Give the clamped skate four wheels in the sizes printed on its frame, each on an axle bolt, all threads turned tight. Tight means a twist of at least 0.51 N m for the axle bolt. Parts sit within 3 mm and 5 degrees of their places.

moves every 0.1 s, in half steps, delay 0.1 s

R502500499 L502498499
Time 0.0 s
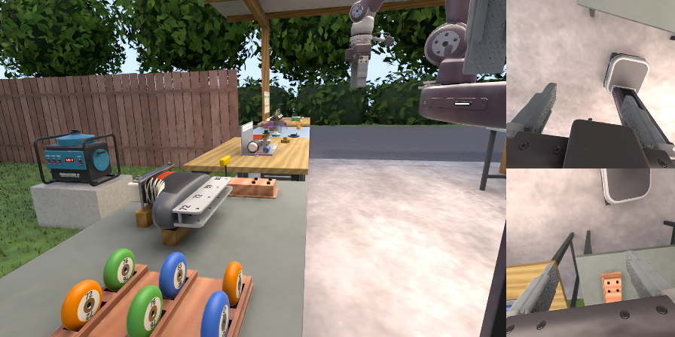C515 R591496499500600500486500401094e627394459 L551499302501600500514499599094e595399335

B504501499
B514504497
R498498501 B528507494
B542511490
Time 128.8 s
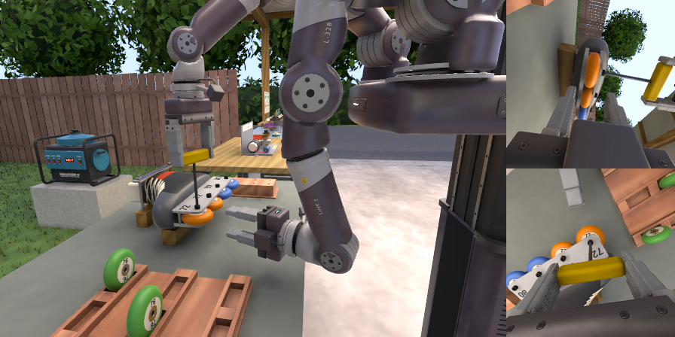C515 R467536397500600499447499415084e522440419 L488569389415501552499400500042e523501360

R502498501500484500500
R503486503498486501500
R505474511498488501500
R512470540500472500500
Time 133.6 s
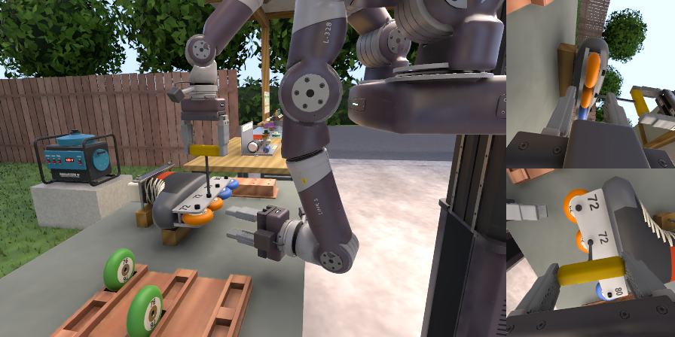C515 R471536415499600500405499532084e523433429 L488569389415501552499400500042e523501360

R502500501499506502500
R502498501499486502500
R503486503499484502500
R502474508498480501500
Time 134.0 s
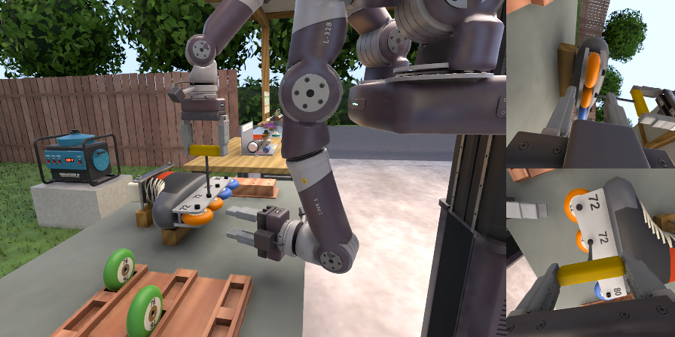C515 R471536415499600500404499528084e524433429 L488569389415501553499400500042e523501360

R504472522500450500500
R506480534502414499500
R508488539502392499500
R508494539502386499500
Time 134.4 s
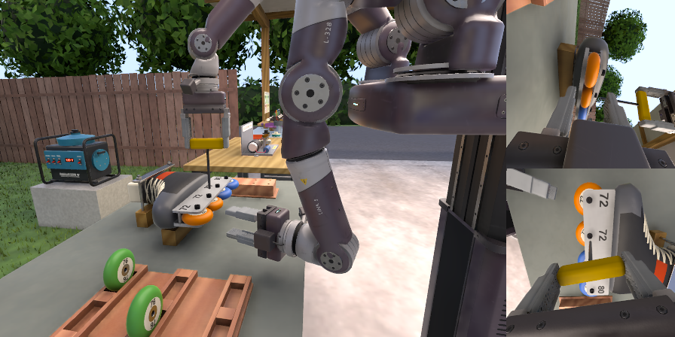C515 R471532419498600499400498493084e525430431 L488569389415501553499400500042e523501360

R508498539500384500500
R505498538499388498500
R507502538499406498500
R506506534500432500500
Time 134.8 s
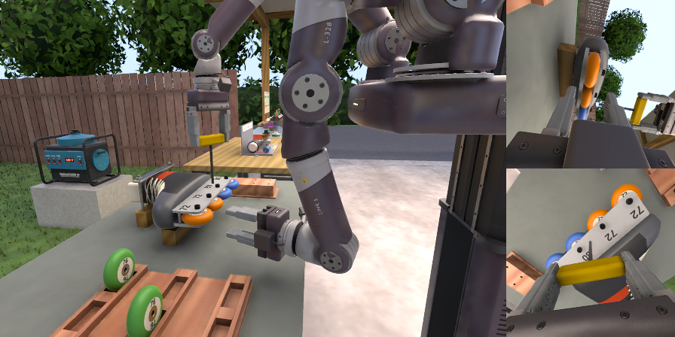C515 R472531427499600499437499422084e525428436 L488569389415501553499400500042e523501360

R504504522500462500500
hold
hold
hold
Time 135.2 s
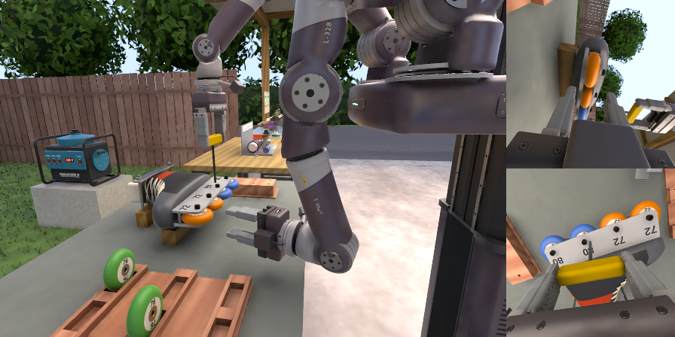C515 R473532432500600499466499406084e525428438 L488569389415501552499400500042e523501360

hold
R506498507501500502500
R509500516
R510502518501502502500
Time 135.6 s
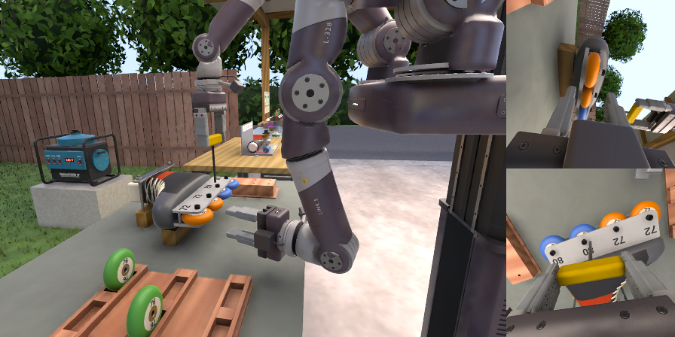C515 R473532432500600499466499406084e525428439 L488569389415501552499400500042e523501360

R509504516
R505508509
R503512503
R502514499
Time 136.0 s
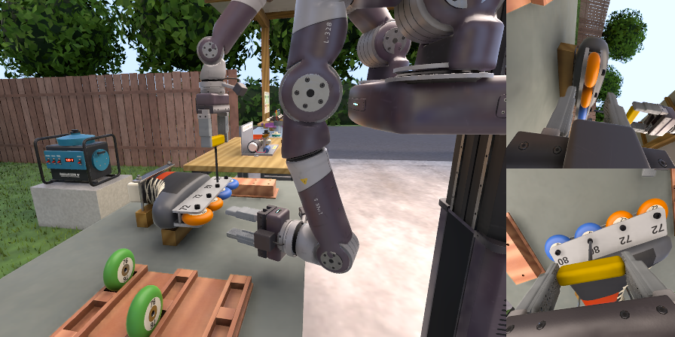C515 R474533435499600499465499406084e526428440 L488569389415501553499400500042e523501360

R502512499501502502500
R504508499500514500500
R502508499500528500500
R502508499500534500500
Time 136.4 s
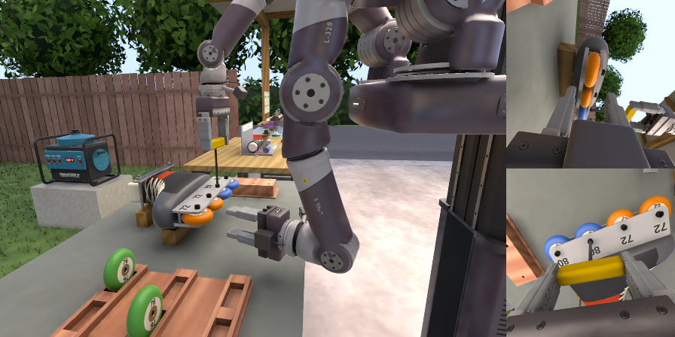C515 R474535435499600500461499408084e525429440 L488569389415501553499400500042e523501360

R502508501500538500500
R502500501500538500500
R504500501500542500500
R504500499501554502500
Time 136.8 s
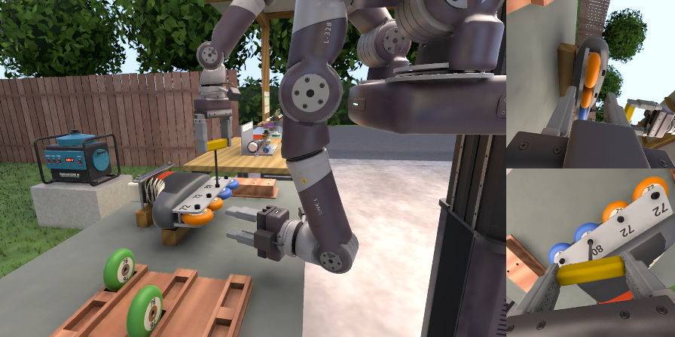C515 R474536435499600500439499421084e525430440 L488569389415501552499400500042e523501360

R502500499500568500500
R502500501498576501500
R502500501498578501500
R502500501500576500500
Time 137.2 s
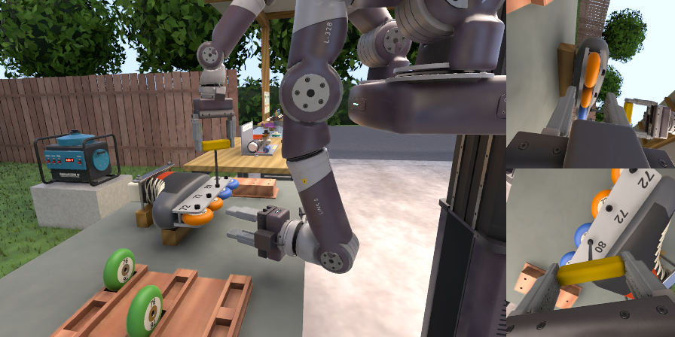C515 R474536435499600500410499456084e525430440 L488569389415501552499400500042e523501360

R502500499500576500500
R502500501500576500500
R502500501500574500500
R502500501500562500500
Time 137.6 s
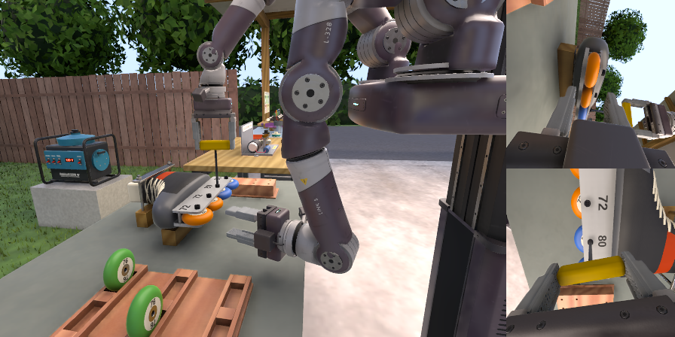C515 R474536435499600501400499510084e525430439 L488569389415501552499400500042e523501360

R504500501501548502500
R504500501501536502500
R502500501500526500500
R502500501500516500500
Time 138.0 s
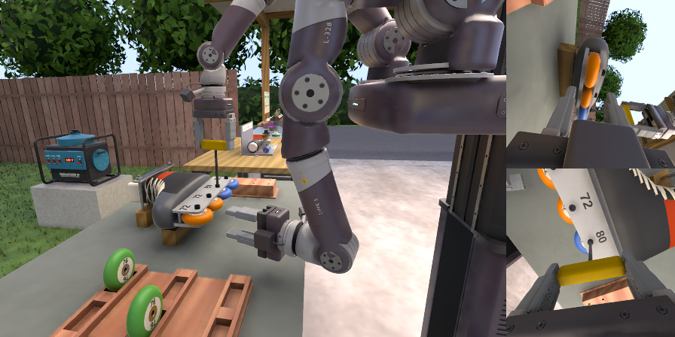C515 R474536435499600501410499544084e525430439 L488569389415501552499400500042e523501360

hold
hold
R504500501500496500500
R502498501500484500500
